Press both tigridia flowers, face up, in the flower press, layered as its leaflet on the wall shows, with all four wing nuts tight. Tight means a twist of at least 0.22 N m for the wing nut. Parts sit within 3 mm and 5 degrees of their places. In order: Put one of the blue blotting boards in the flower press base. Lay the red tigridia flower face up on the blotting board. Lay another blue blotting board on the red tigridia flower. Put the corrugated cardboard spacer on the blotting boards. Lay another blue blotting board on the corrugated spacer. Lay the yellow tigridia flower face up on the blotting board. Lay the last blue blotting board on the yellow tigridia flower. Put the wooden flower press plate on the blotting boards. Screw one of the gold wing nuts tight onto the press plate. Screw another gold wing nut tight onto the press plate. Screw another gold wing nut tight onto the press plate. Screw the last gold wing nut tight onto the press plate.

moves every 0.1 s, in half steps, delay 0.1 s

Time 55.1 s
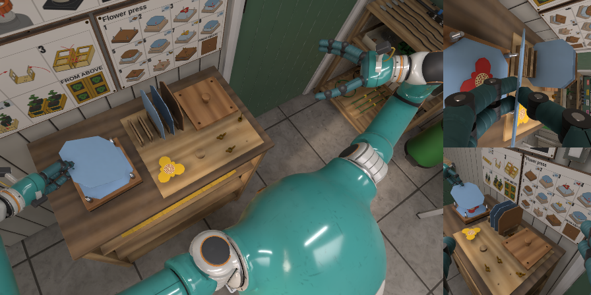C564 R575623367408533520516485598126t500425646i512574647m488574647e665664381 L412681316542551575545416532000t500507644i512494646m488494646e439638224

L485558500511502482500
L499540502505502490500
L502520501
hold
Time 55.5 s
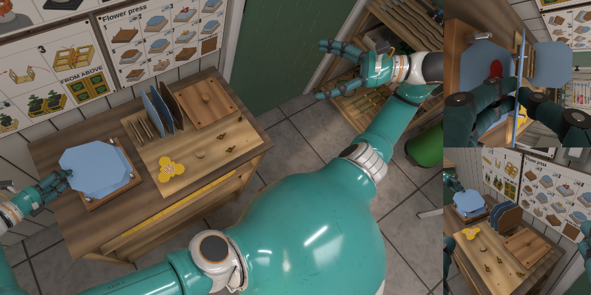C564 R575623367408533520516485598126t500425646i512574647m488574647e665664381 L409692316549540578535409525000t500507644i512494646m488494646e436641229

hold
hold
L503510503501500496500
L506524507502500491500
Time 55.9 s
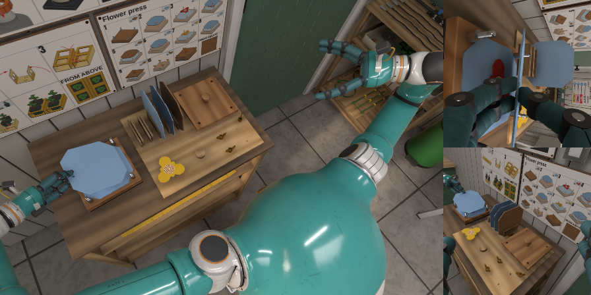C564 R575623367408533520516485598126t500425646i512574647m488574647e665664381 L409693316549539578534409525000t500507644i512494646m488494646e435642230

L509530508501498489500
L508528506501498489500
L507522502500500494500
L502518501
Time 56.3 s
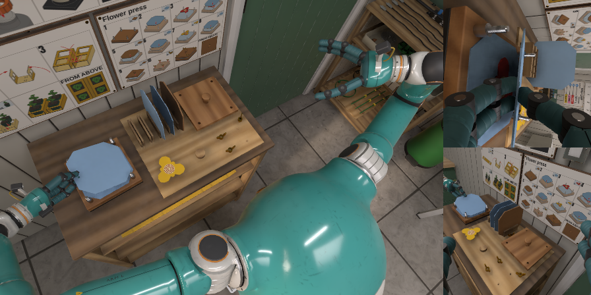C564 R575623367408533520516485598126t500425646i512574647m488574647e665664381 L411699318551535578527407524000t500507644i512494646m488494646e434644233

L501508502499500498500
L500502500
hold
hold
Lt500483491i500515493m500515493
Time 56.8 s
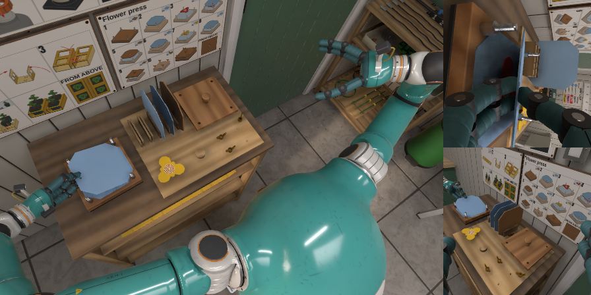C564 R575623367408533520516485598126t500425646i512574647m488574647e665664381 L411700318552535578526407524000t500508645i512494647m488493647e434644233

Lt500494497i500505498m500505498
Lt500501500i500499500m500499500
Lt500502500i500498500m500498500
Lt500503500i500497500m500497500
Lt500504500i500496500m500496500
Lt500506500i500494500m500494500
Lt500504500
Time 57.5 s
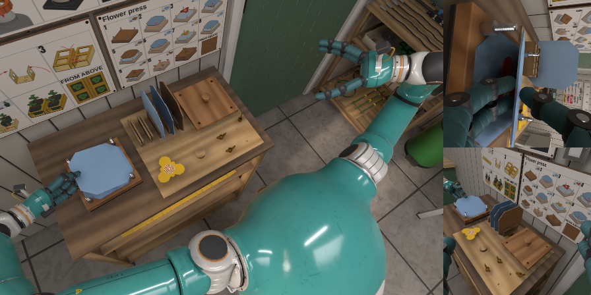C564 R575623367408533520516485598126t500425646i512574647m488574647e665664381 L411700318552535578526407524007t500513645i512489647m488489647e434644233

Lm500497500
hold
L500500500501500502500
L498502501496500507500t500501501
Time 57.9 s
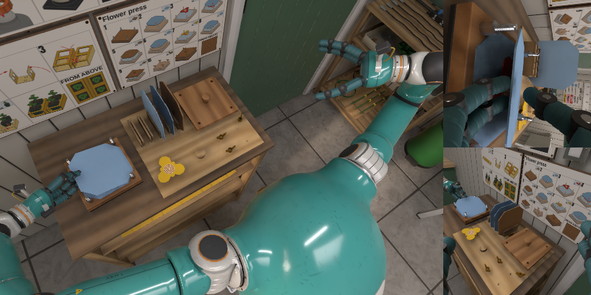C564 R575623367408533520516485598126t500425646i512574647m488574647e665664381 L411700318551535578527407524012t500515645i512486647m488486647e434644233

L496504499490500516500
L494510495489500518500
L492516494490500516500
L487516491491500511500
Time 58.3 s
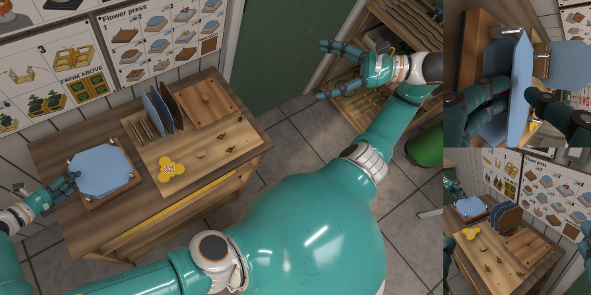C564 R575623367408533520516485598126t500425646i512574647m488574647e665664381 L410703317547547575537413531013t500516646i512486647m488486647e435643231

L482510489494500508500
L476502484495500506500
L473492479497500505500
L471470480494500508500
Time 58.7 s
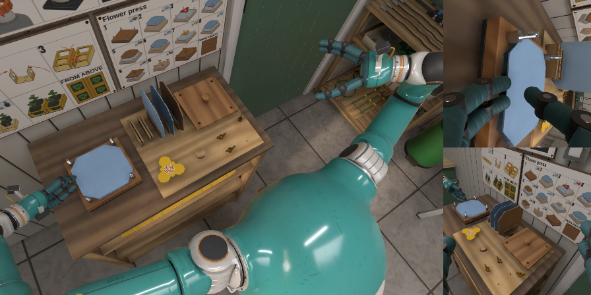C564 R575623367408533520516485598126t500425646i512574647m488574647e665664381 L405703314544552573542416534013t500516646i512486647m488485647e435643232

L474448483489500514500
L483438491490498516500
L497438503492498515500
L525444526492498515500
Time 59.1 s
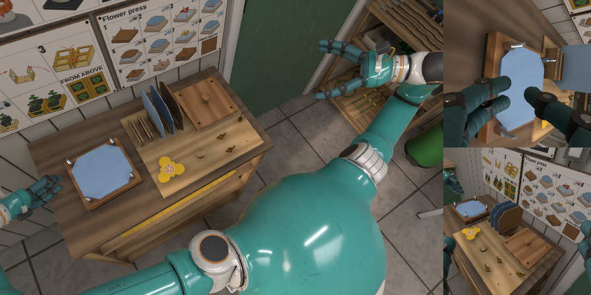C564 R575623367408533520516485598126t500425646i512574647m488574647e665664381 L401691311538561569550423540013t500516646i512486647m488485647e437639227

L552448547491498517500
L568454561488496522500
L572460566485496527500
L575466567483496528500
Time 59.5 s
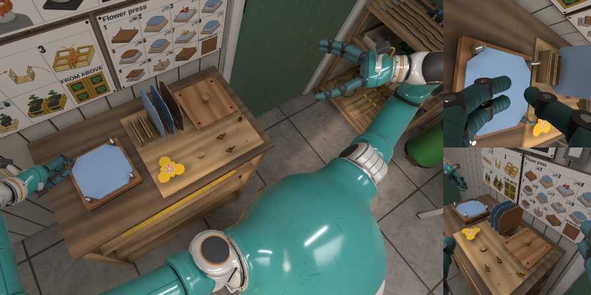C564 R575623367408533520516485598126t500425646i512574647m488574647e665664381 L414682324525573563561438549013t500516646i512486647m488485647e440636224

L576468567483496528500
L576470567483498528500
L577474569483500526500e475500568
L578476571484500524500e472496588
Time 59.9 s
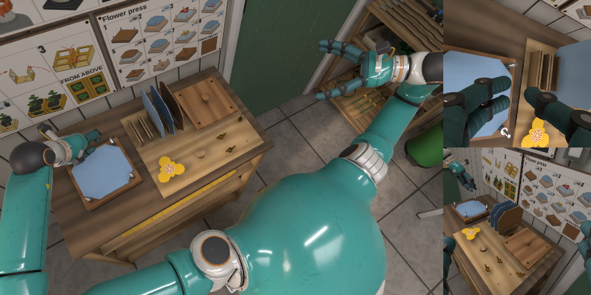C564 R575623367408533520516485598126t500425646i512574647m488574647e665664381 L430676338507584553571458556013t500516646i512486647m488485647e436637234

L586474577483500526500e475490610
L585480575482502524500
L583478575485504519500
L586482577486504517500
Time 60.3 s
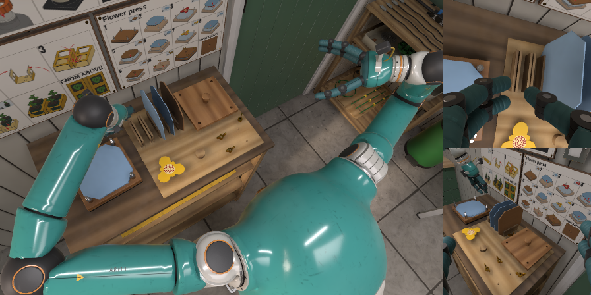C564 R575623367408533520516485598126t500425646i512574647m488574647e665664381 L448671354492590542578480559013t500516646i512486647m488485647e432634260

L588484578488506516500e523476631
L589486580491508513500e537470623
L589490580493508511500
L583502575492506509500
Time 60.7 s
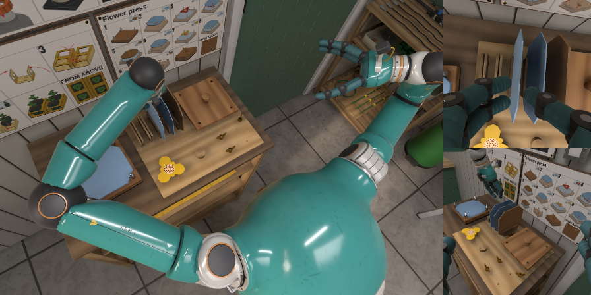C564 R575623367408533520516485598126t500425646i512574647m488574647e665664381 L467668372484592535583493556013t500516646i512486647m488485647e439628288

L570512567492506507500
L545520547495504506500
L522526525499502504500
L507518508
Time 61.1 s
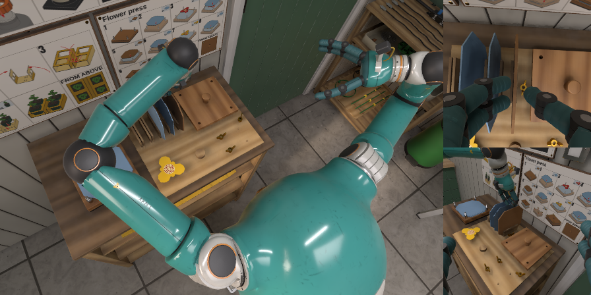C564 R575623367408533520516485598126t500425646i512574647m488574647e665664381 L478672382481593532584499554013t500516646i512486647m488485647e447629303

L501506502500500500500
hold
hold
L494518502498500501500
L489536503496500501500
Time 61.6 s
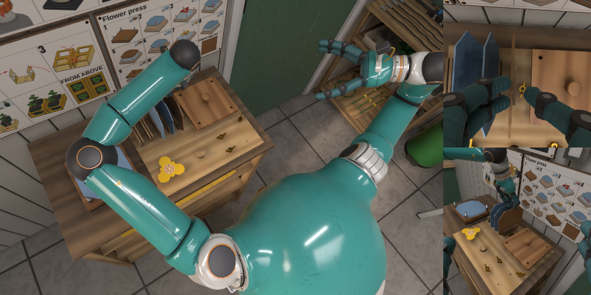C564 R575623367408533520516485598126t500425646i512574647m488574647e665664381 L478673383481593531584499554013t500516646i512486647m488485647e447630304

L489538505
L493528506
L499516502
hold
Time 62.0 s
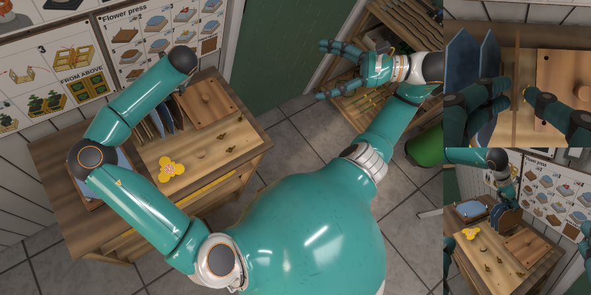C564 R575623367408533520516485598126t500425646i512574647m488574647e665664381 L476680384480593530584501554013t500516646i512486647m488486647e447633305

hold
Lt500495500i500505500m500505500
Lt500494500
L500500500t500494500i500506500m500505500
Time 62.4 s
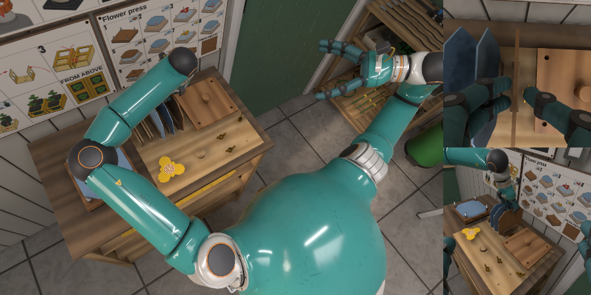C564 R575623367408533520516485598126t500425646i512574647m488574647e665664381 L476680384480593530584501554007t500512646i512489647m488488647e447633305

Lt500494500i500506500m500506500
L500496500t500494500i500506500m500506500
L500478500t500495497i500504498m500503498
L500456500t500486492i500511494m500510494
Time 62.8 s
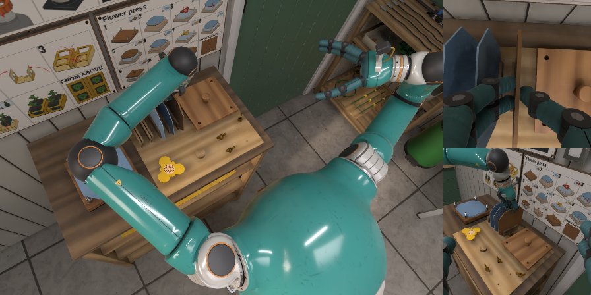C564 R575623367408533520516485598126t500425646i512574647m488574647e665664381 L476678384480593530584501554000t500509647i512492648m488492648e447632305

L503436497t500478486i500517490m500517491
L507428489t500475485i500519489m500518490
L521438466t500476486i500519490m500518491e508462485
L537454441
